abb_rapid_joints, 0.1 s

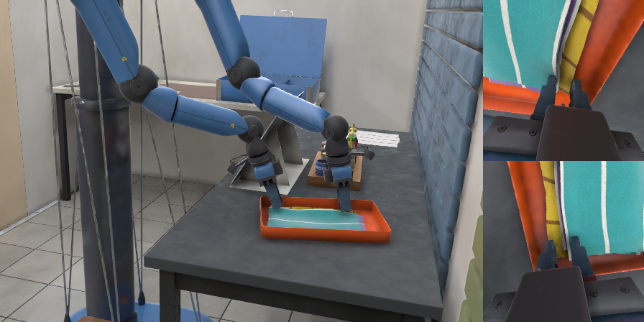R joints -51 18 56 -6 -53 17, 423 180 38, 30 23 -93, 61 -79 0, 24. L joints 7 21 54 -7 -64 -146, 575 298 38, 17 13 -98, -61 79 0, 24. Torso joints 837. Base. Camera 1186 -946 568, -60 75 -29, 77 63 4
T_ROB_R: MoveAbsJ [-51.3,17.9,56.3,-6.3,-52.9,16.6], vmax, fine, tool0;
T_ROB_R: g_MoveTo 24.4;
T_ROB_L: MoveAbsJ [6.7,20.8,54.1,-6.9,-64.3,-146.4], vmax, fine, tool0;
T_ROB_L: g_MoveTo 24.3;
Set_torso [837.1];
Set_base [0.0,0.0,0.0];

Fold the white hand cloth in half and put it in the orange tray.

T_ROB_R: MoveAbsJ [-51.2,17.0,59.4,-6.0,-55.1,16.2], vmax, fine, tool0;
T_ROB_L: MoveAbsJ [6.6,20.0,57.1,-6.8,-66.6,-146.5], vmax, fine, tool0;
Set_base [-0.1,0.0,0.0];
